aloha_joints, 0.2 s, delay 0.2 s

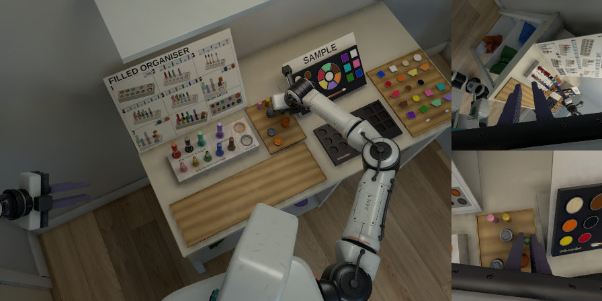R joints 94 43 -113 66 -89 58 -149, 644 -372 41, 31 -4 -95, -12 -99 1, 14. L joints 115 75 -103 96 129 -75 78, 478 291 261, 21 -62 -76, 80 -34 50, 23. Torso joints 336. Base. Camera 67 22 1284, 36 -11 -92, -31 -95 -1
[2.008, 1.308, -1.795, 1.667, 2.255, -1.303, 1.364, 0.18, 1.643, 0.758, -1.969, 1.148, -1.547, 1.006, -2.595, 0.11, 0.336, 0.000, 0.000, 0.000]

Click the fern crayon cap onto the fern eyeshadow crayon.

[2.008, 1.308, -1.795, 1.667, 2.255, -1.303, 1.364, 0.18, 1.780, 0.772, -1.937, 1.272, -1.548, 1.152, -2.513, 0.00, 0.336, 0.000, 0.000, 0.000]
